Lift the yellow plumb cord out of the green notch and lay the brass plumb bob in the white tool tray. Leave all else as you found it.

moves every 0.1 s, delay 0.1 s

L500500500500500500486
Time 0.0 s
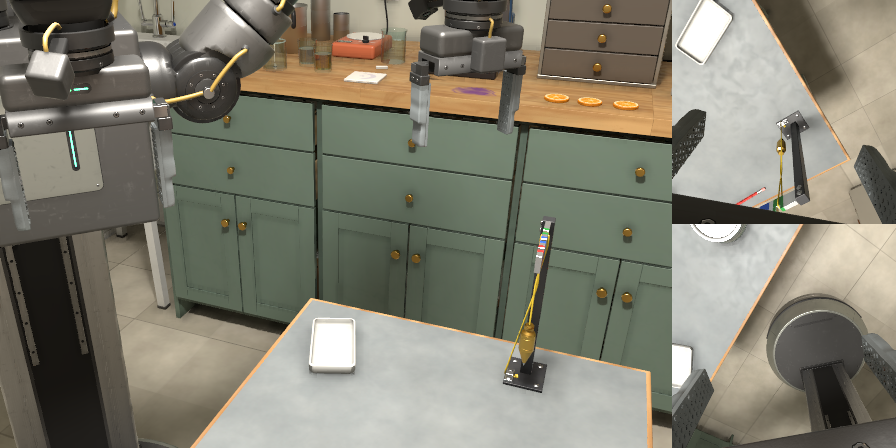C526 R448562388500600500408500461110e382488402 L539565448500600500592500539110e518492507

L501500499500502500500
L502501497499505500473e497497499
L505502493498511499500
L509504489497518498460
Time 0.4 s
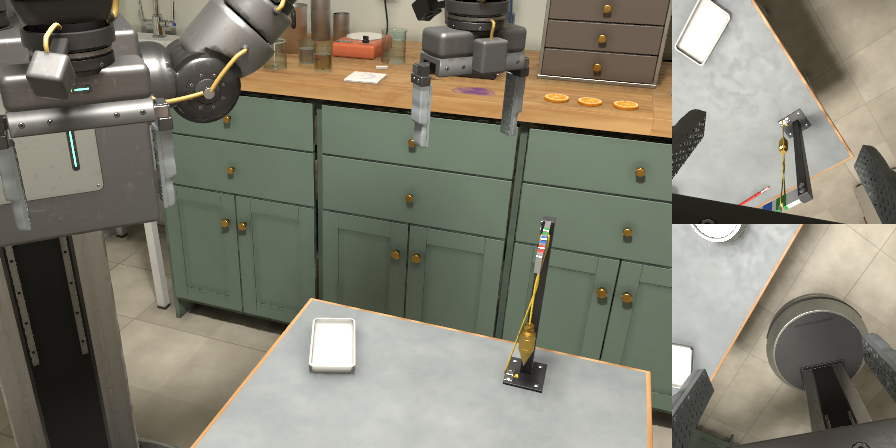C526 R449563388500600500408500461110e382488402 L540566447500600499594500535110e517491507

L513506485495524498460
L515507482494528498460
R500500500 L516508481494530498465
L516507481494531497466
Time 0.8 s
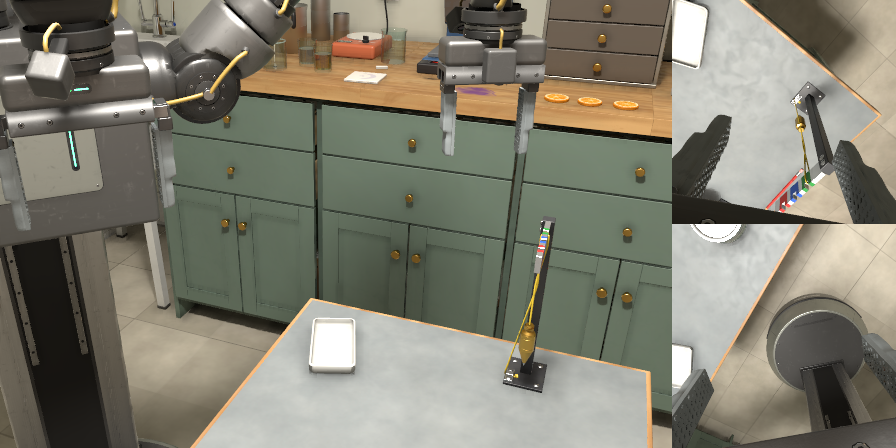C526 R449563388500600500408500461110e382488402 L546568441501600492600499500068e519492505

L515507481494531497500
L515507481494531498481
L515507481494531499500
L514507481494531500486
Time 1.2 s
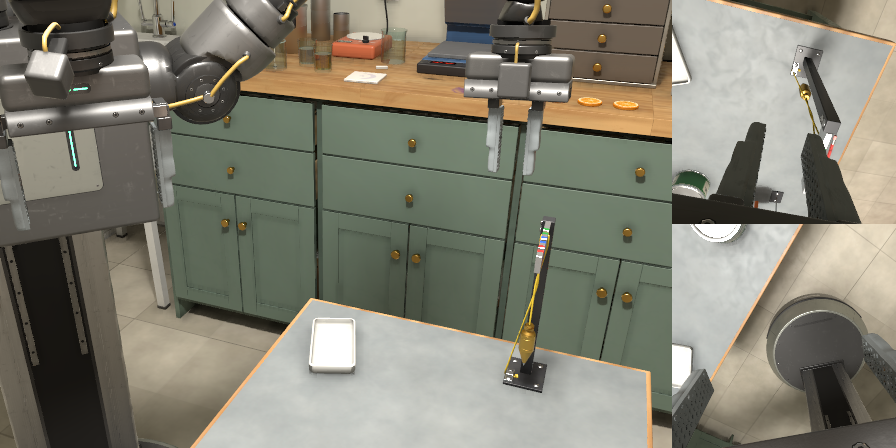C526 R448562388500600500408500461110e382488402 L552571433499599484590495458028e522495501

L514507481494530501500
L513507482494531502500
L513507482494531503500
L513507482494531503500
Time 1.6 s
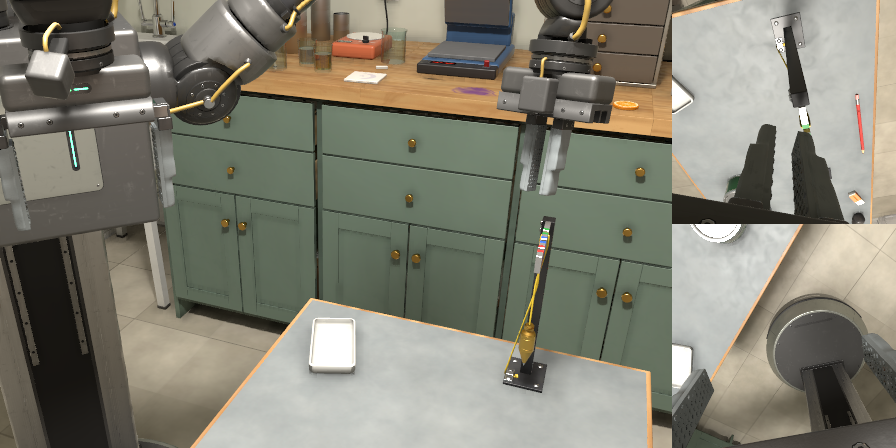C526 R448562388500600500408500461110e382488402 L558574425488597479564491423014e524497494

L513508483494531503500
L513508484494531503500
L511509486494531504500
L509510489495531504500
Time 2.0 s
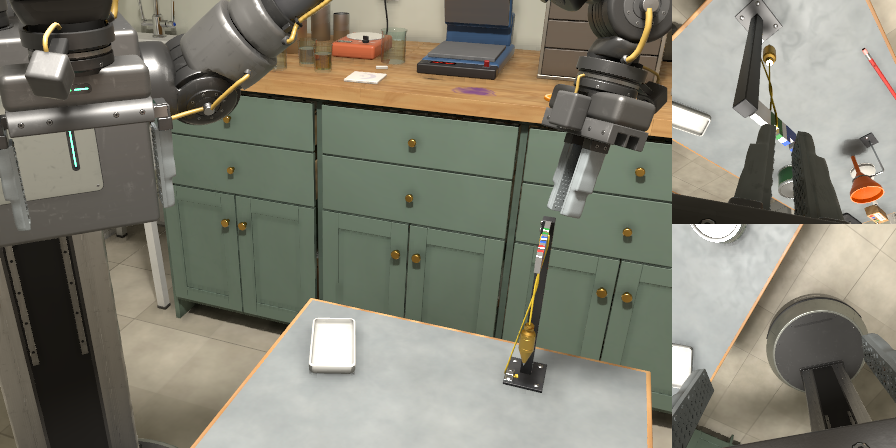C526 R448563388500600500408500461110e382488402 L563577419474594480525487404014e526501480

L506512493496530504500
L503513496497529505500
L501512499498526505500
L500511501498522504500
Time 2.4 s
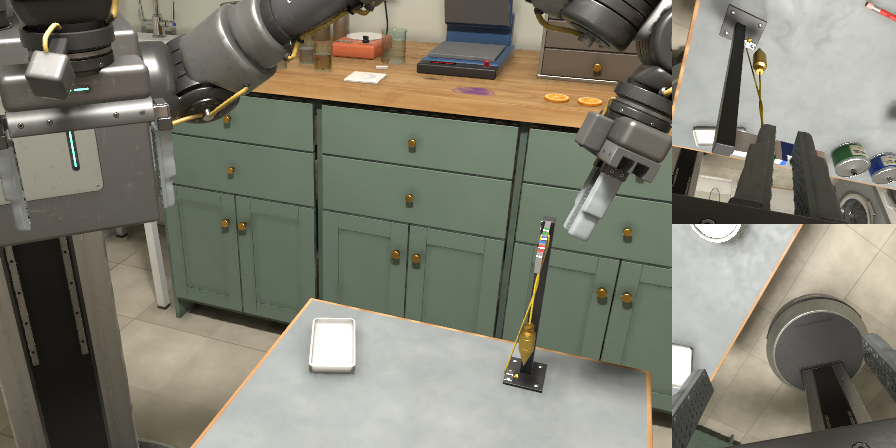C526 R448563388500600500408500461110e382488402 L566582416460591489484482403014e528508465

L500508502499516503500
L499505501499511502500
L500502500
L500501500500502500500
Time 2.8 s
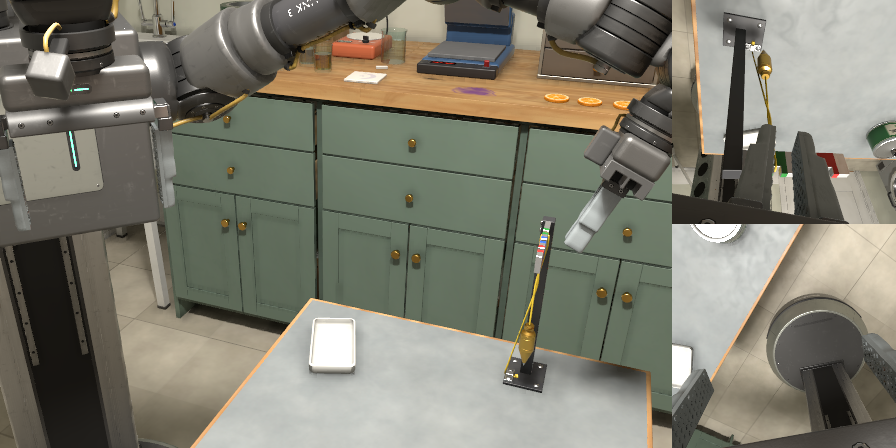C526 R448563388500600500408500461110e382488402 L566585416455589497466480408014e528514459

hold
hold
L498503501500500501500
L496507502500500502500
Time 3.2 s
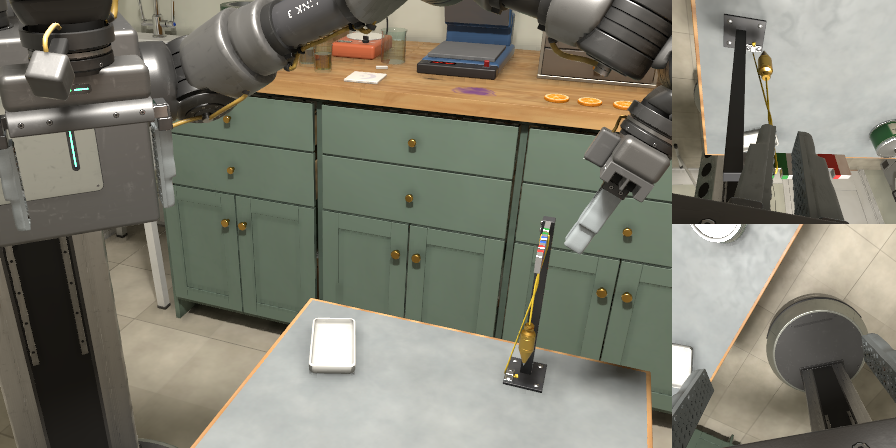C526 R448563388500600500408500461110e382488402 L566586416455589498464480409014e528514458

L493512503501500503500
L491515503502501504500
L491513503502501505500
L492508503502501505500
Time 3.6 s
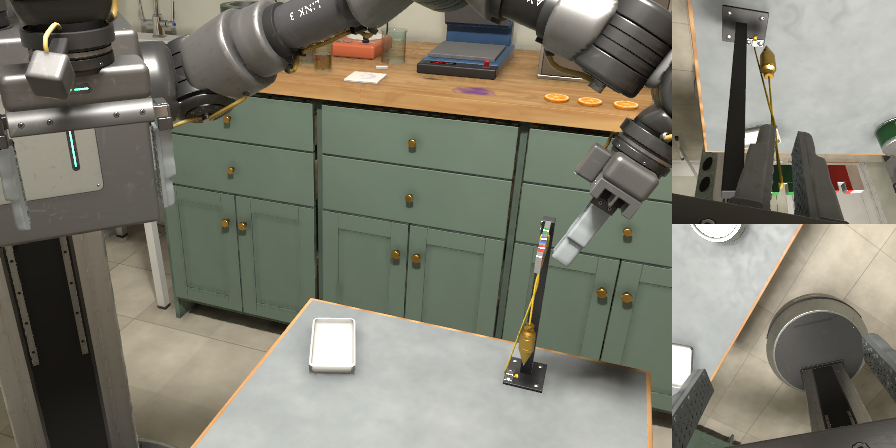C526 R448563388500600500408500461110e382488402 L563591418451587500464479409014e529516458

L494504503
L495501502501501502500
hold
hold
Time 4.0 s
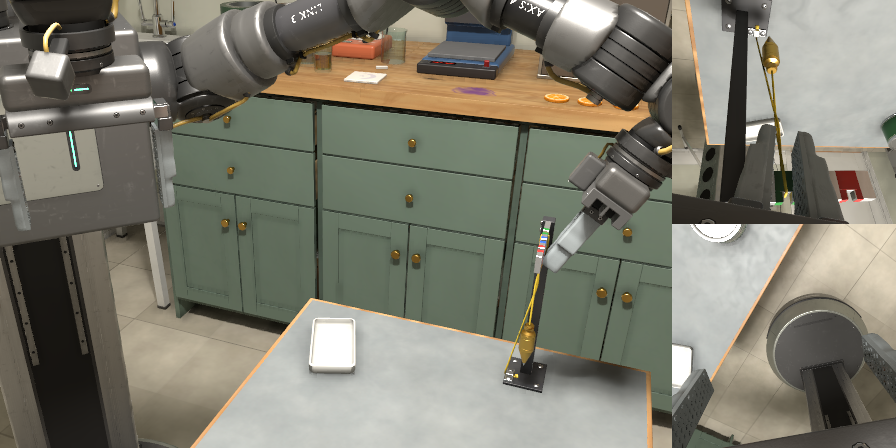C526 R448563388500600500408500461110e382488402 L561592418448585501464479409014e530517458

L500500500
L500500500500500500486
hold
hold
hold
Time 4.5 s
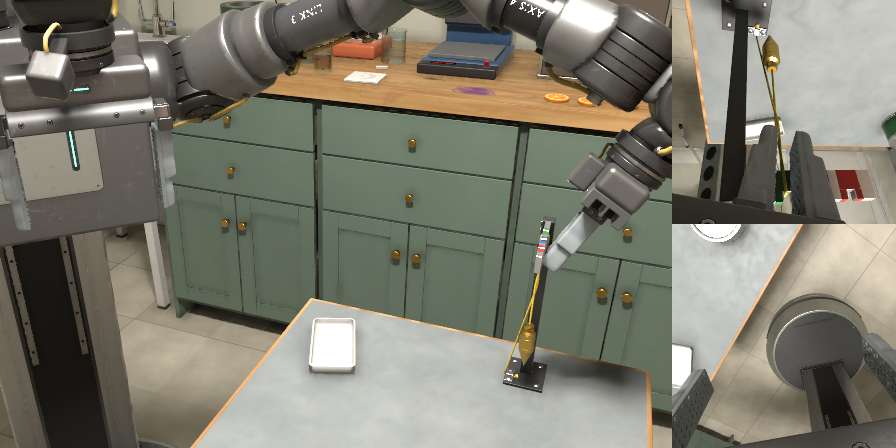C526 R448563388500600500408500461110e382488402 L561592418447585502464479409004e530518458

hold
hold
L501499500500499498500
L503497499499499495500
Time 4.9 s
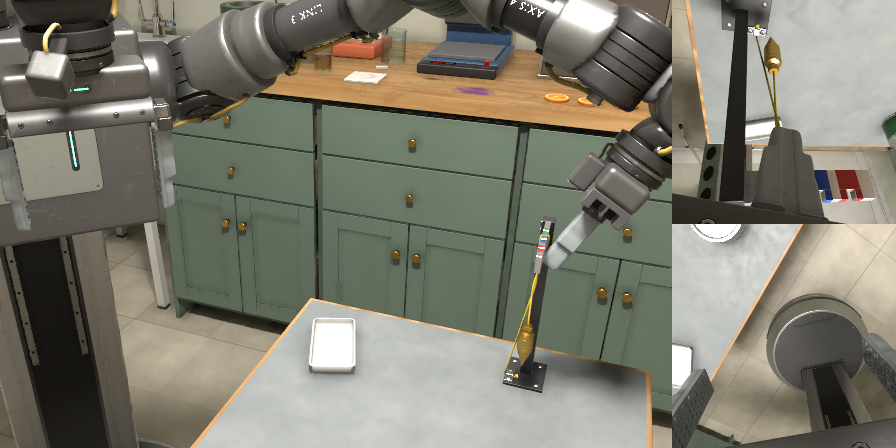C526 R448563388500600500408500461110e382488402 L561592418447585502464480409000e530518458

L505494498499498490500
L507490497498498486500
L506487497498497483500
L504487498497497481500
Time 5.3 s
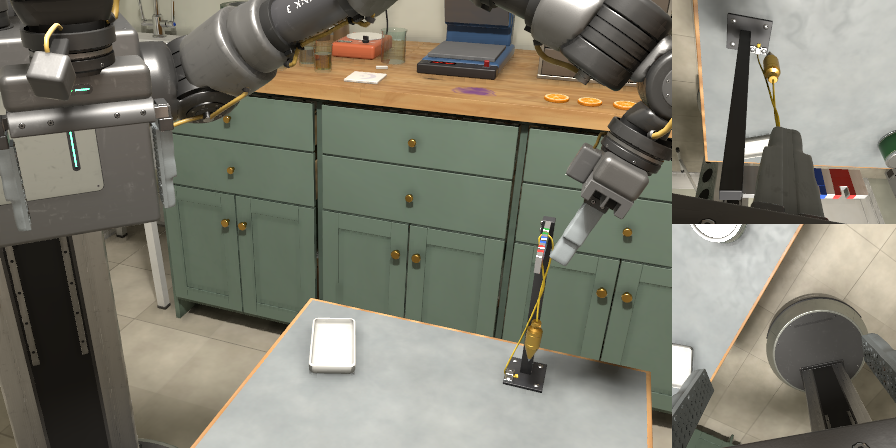C526 R449563388500600500408500461110e382488402 L563590418461592499464483408000e528512460

L502487499497497481500
L501487501497498481500e485472519
L500488501497498481500e488476521
L499490501497498481500e489479521
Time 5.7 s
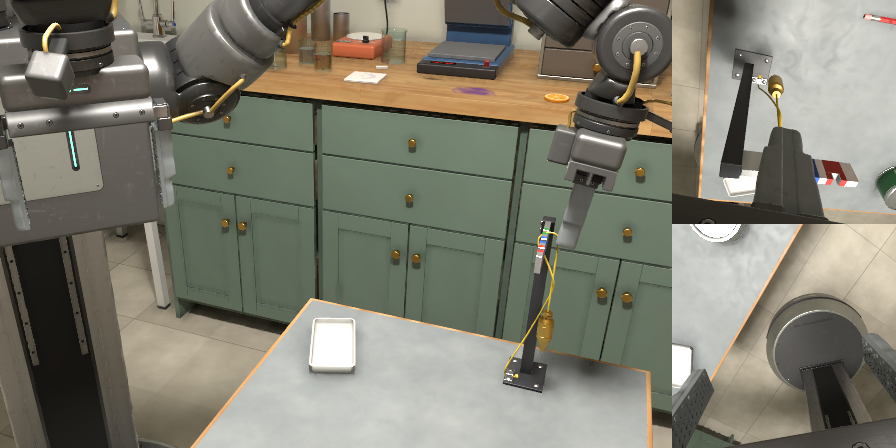C526 R448563388500600500408500461110e382488402 L564585417487599494464489408000e521499466

L498491500497499481500e489481520
L497491500497499482500e490484519
L497492500496499482500e492487519
L496494500496499482500e495491518
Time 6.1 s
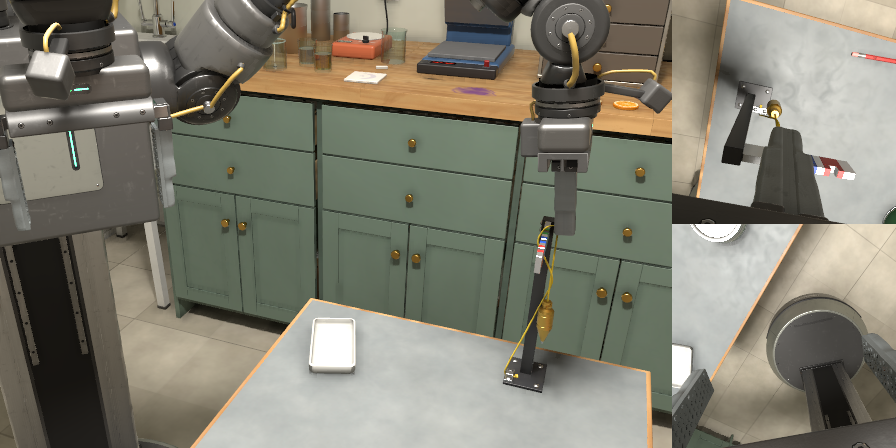C526 R448563388500600500408500461110e382488402 L563581417513599489463495407000e517492474

L495496500496499482500e498495517
L495497500496500482500e500498514
L495497500497500485500e502500510
L496498500498500490500e502501506
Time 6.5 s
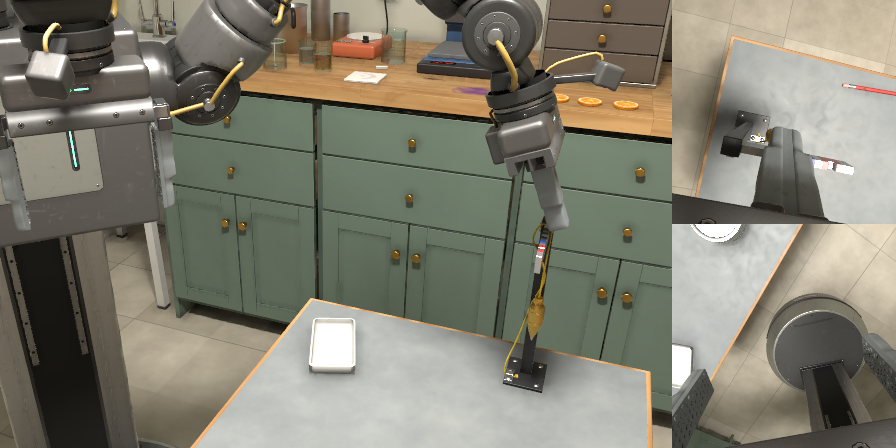C526 R448563388500600500408500461110e382488402 L561580417537591484463499407000e516489481

L498499500499500495500e502501502
hold
L500499500500500499500
hold
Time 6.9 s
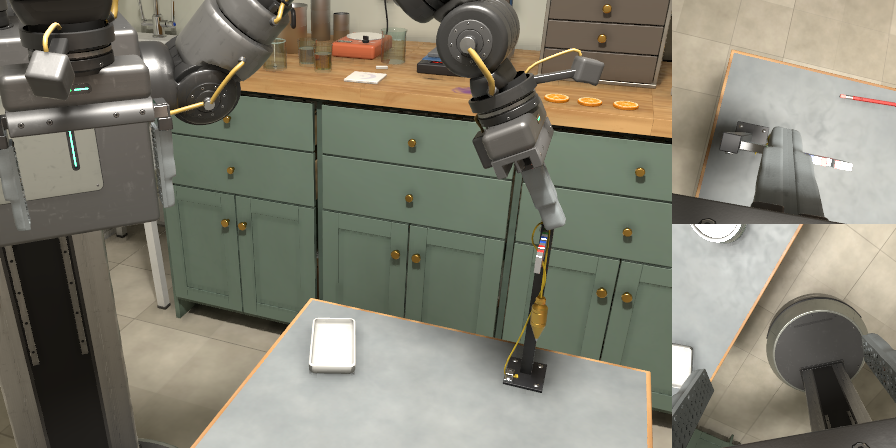C526 R448563388500600500408500461110e382488402 L561580417543588483463500407000e516489483

hold
hold
hold
hold
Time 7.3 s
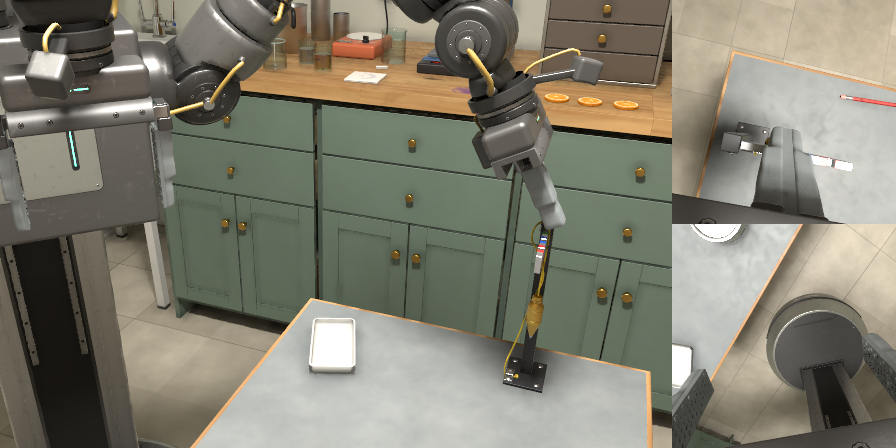C526 R448563388500600500408500461110e382488402 L561580417544588483463500407000e516489483

hold
hold
hold
hold
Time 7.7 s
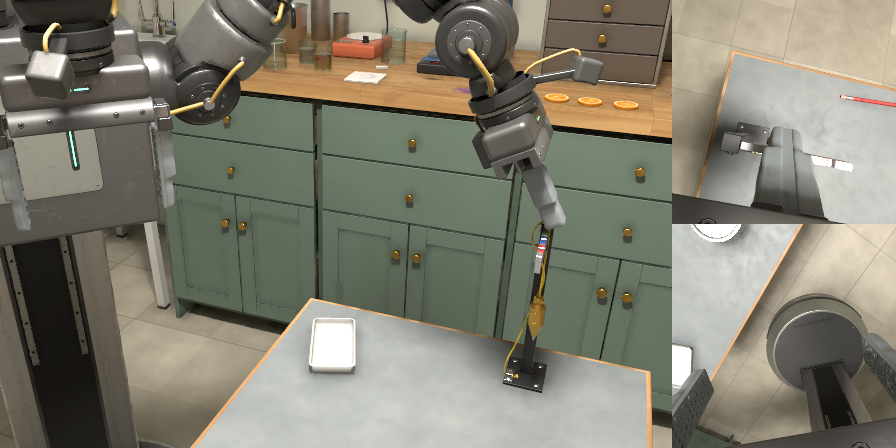C526 R448563388500600500408500461110e382488402 L561580417544588483463500407000e516489483

hold
hold
hold
hold
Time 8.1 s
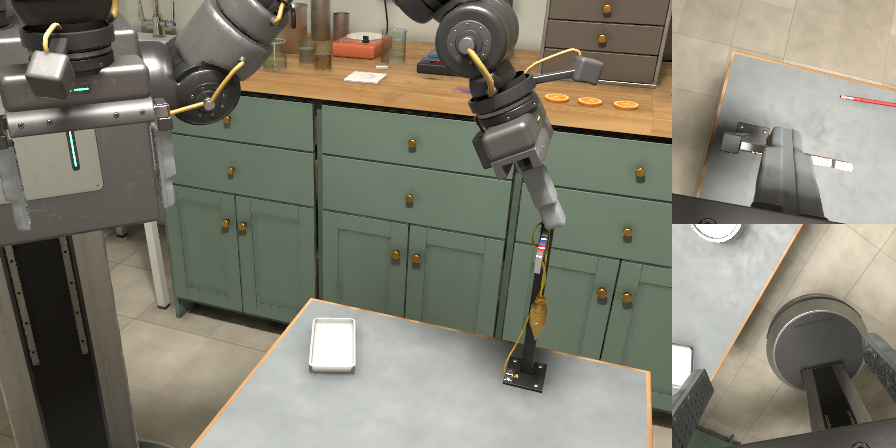C526 R448563388500600500408500461110e382488402 L561580417544588483463500407000e516489483

hold
hold
hold
hold
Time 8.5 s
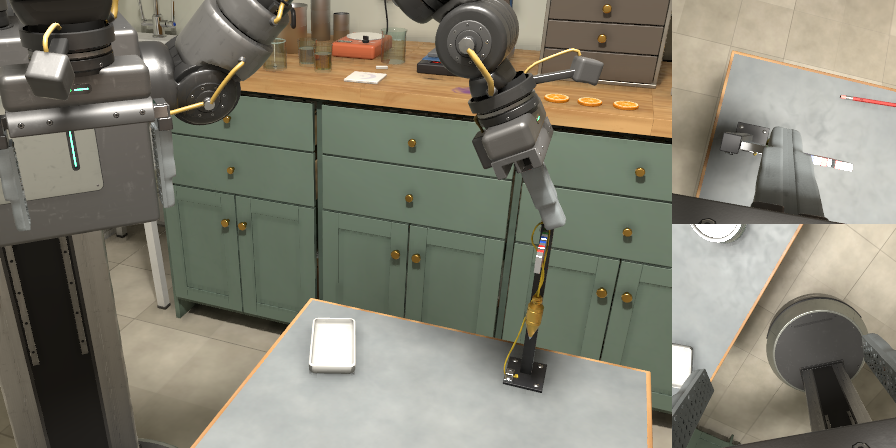C526 R448563388500600500408500461110e382488402 L561580417544588483463500407000e516489483

hold
hold
hold
hold
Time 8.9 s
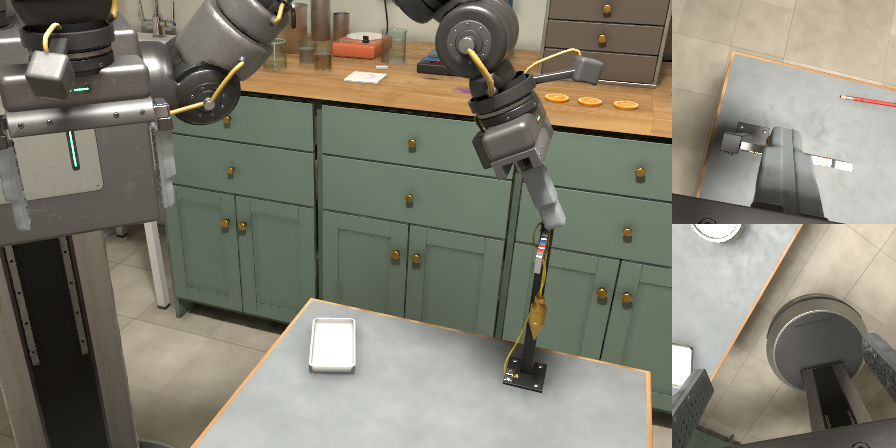C526 R448563388500600500408500461110e382488402 L561580417544588483463500407000e516489483

hold
hold
hold
hold
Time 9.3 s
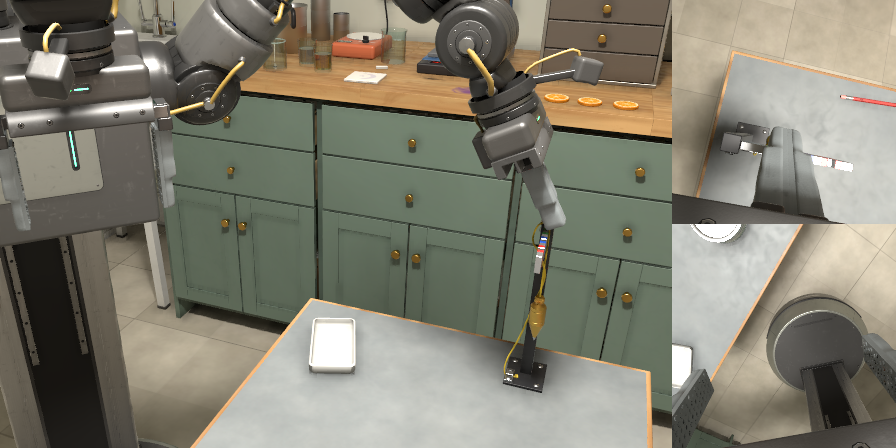C526 R448563388500600500408500461110e382488402 L561580417544588483463500407000e516489483

hold
hold
hold
hold
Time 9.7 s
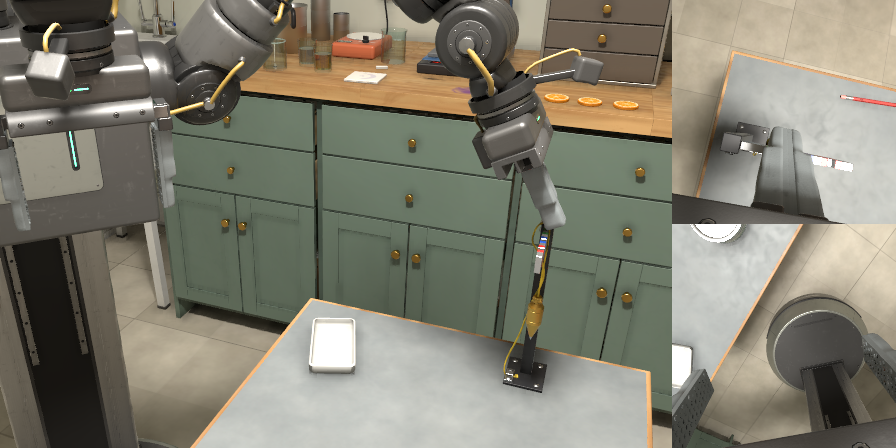C526 R448563388500600500408500461110e382488402 L561580417544588483463500407000e516489483

hold
hold
hold
hold
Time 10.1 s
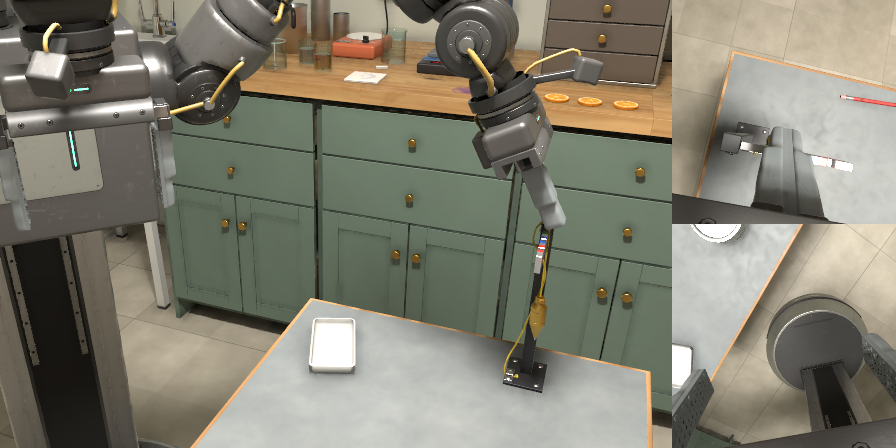C526 R448563388500600500408500461110e382488402 L561580417544588483463500407000e516489483

hold
hold
hold
hold
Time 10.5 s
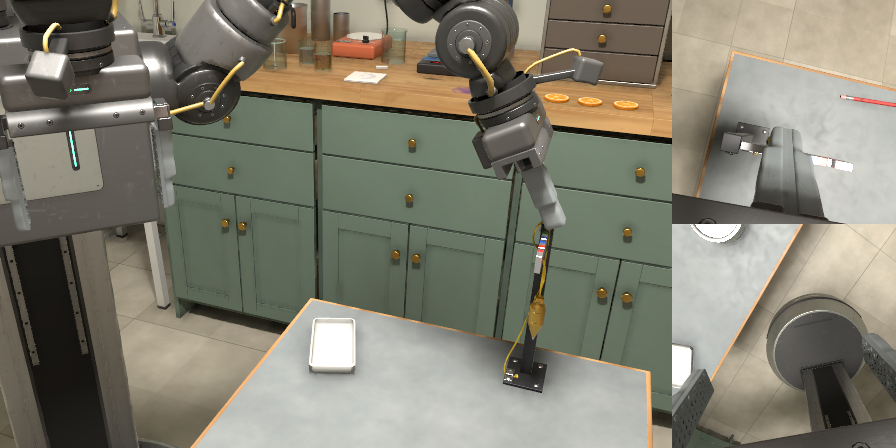C526 R448563388500600500408500461110e382488402 L561580417544588483463500407000e516489483

hold
hold
hold
L498500497e502503499
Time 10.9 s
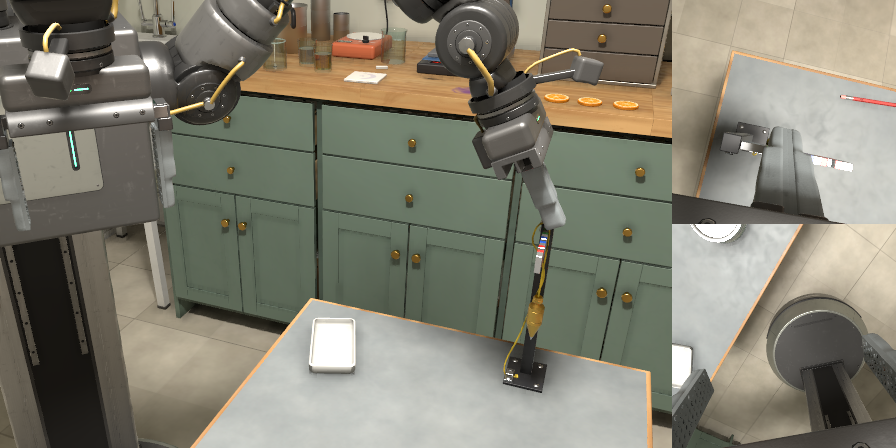C526 R448563388500600500408500461110e382488402 L561580417544588483463500407000e516489483

L497500494e504505497
L495500489e506507493
L493500484499500499500e506507489
L491500479499500498500e505508484
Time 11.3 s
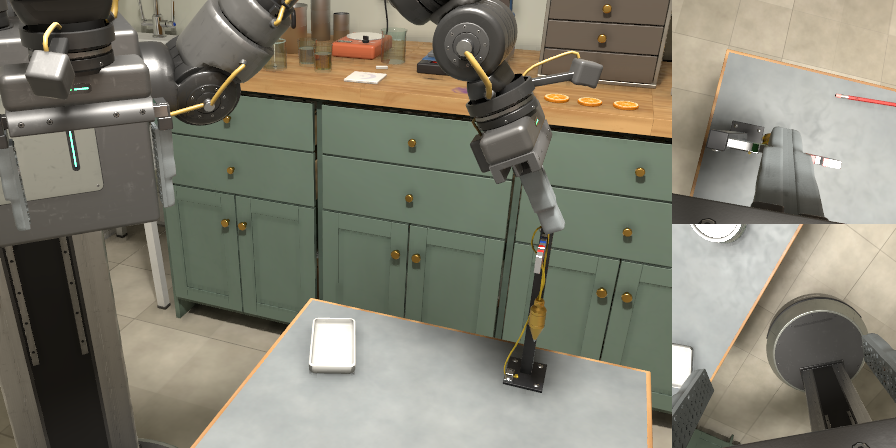C526 R448562388500600500408500461110e382488402 L560580414544588483463500407000e518491481

L490501477e504509481
L489500475e503509479
L488500476499500499500e503509480
L485501482e503508484
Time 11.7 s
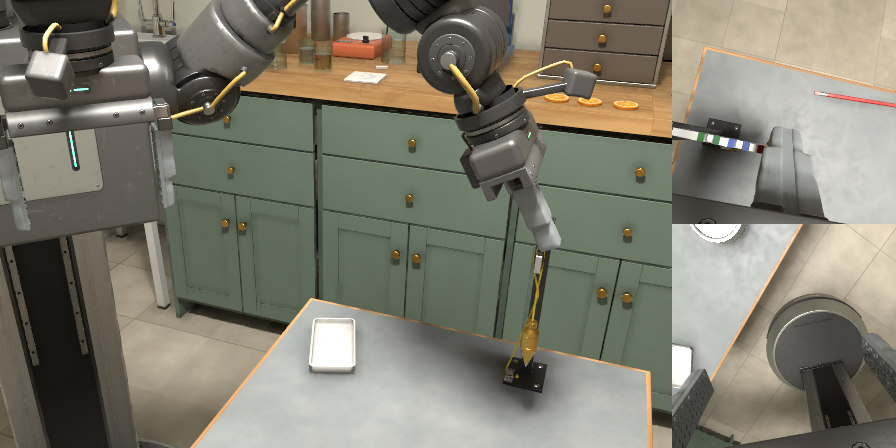C526 R448563388500600500408500461110e382488402 L556580406545587482463500407000e519494474

L481503489500501499500e505509490
L477505501503506502500e511512502
L476508512505511505500e517515514
L476511521507514507500e516513521
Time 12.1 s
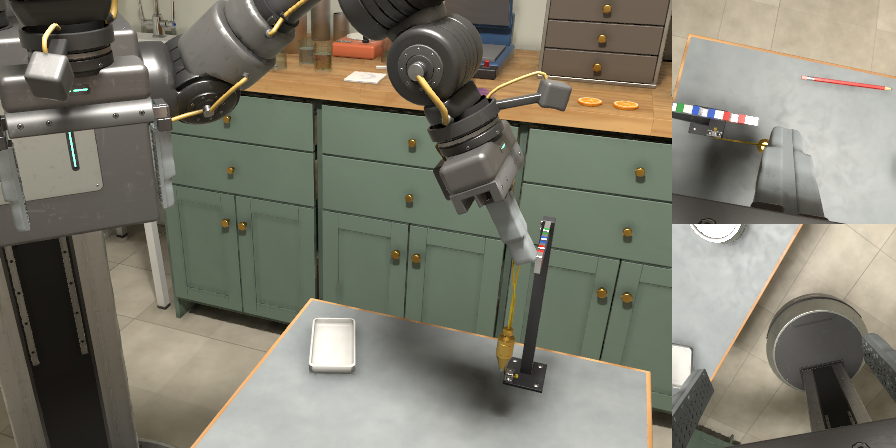C526 R448563388500600500408500461110e382488402 L547582402544588482458502409000e522498470

L476513524508515508500
L475512525508516509500
L474511524508517509500
L475512524508517508500
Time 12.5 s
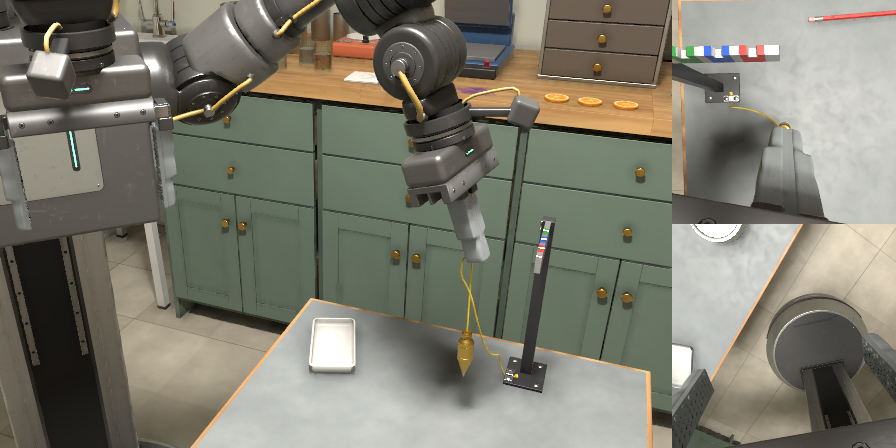C526 R448563388500600500408500461110e382488402 L538587411529594483439505421000e527502479

L475512525508516508500e503501514
L475512526509516509500
L475512525509516509500
L476513524508516509500
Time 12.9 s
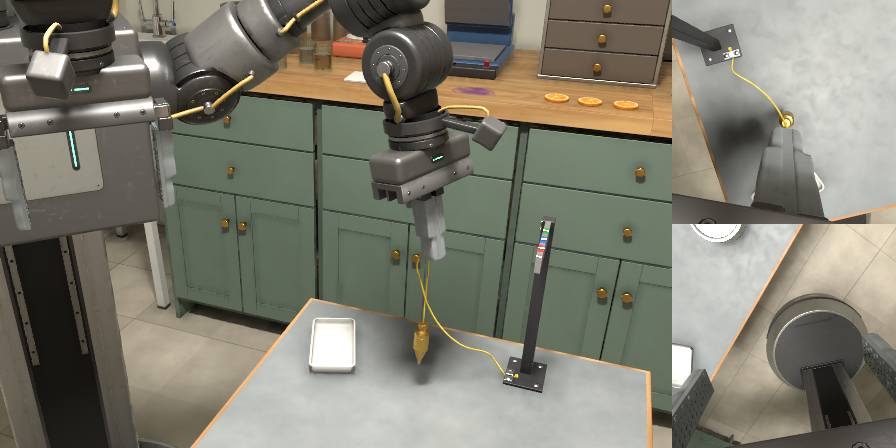C526 R448563388500600500408500461110e382488402 L527592421515598489422505438000e529503485

L479514521508516508500
L484517516507514507500
L489519509506512506500
L497517496504507504500e507513486
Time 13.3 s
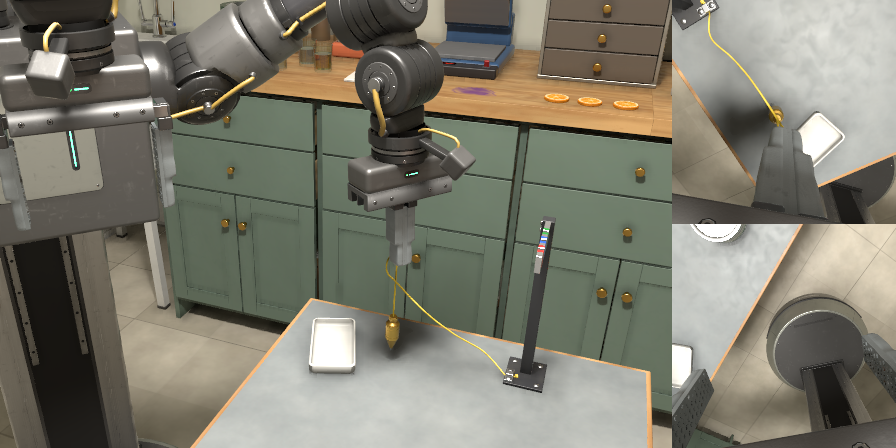C526 R448562388500600500408500461110e382488402 L520598429503600497410502456000e531506487

L505514484502503502500e504511479
L509515478501501501500e502509477
L509519479
L507522482
